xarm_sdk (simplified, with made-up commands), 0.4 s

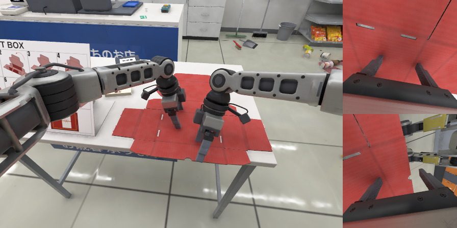R 413 -34 838, -41 20 -89, -91 -1 41, 100. L 558 43 817, 1 -28 -96, 100 1 0, 89. Base. Head 8 45. Camera 115 11 1267, 70 10 -70, 14 -99 0
right.set_servo_cartesian([413.3, -34.4, 837.7, 155.0, 10.5, -94.4])
right.set_gripper_position(773)
left.set_servo_cartesian([557.9, 43.1, 817.0, 179.8, 16.4, 90.5])
left.set_gripper_position(687)
base.move(0.0, 0.0, 0.0)
head.move(8.0, 45.1)

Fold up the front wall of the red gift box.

right.set_servo_cartesian([414.6, -36.3, 811.3, 176.7, 12.0, -90.3])
right.set_gripper_position(823)
left.set_servo_cartesian([555.8, 42.7, 801.0, 180.0, 16.1, 90.5])
left.set_gripper_position(696)
base.move(0.3, 0.1, 0.0)
head.move(7.8, 45.1)
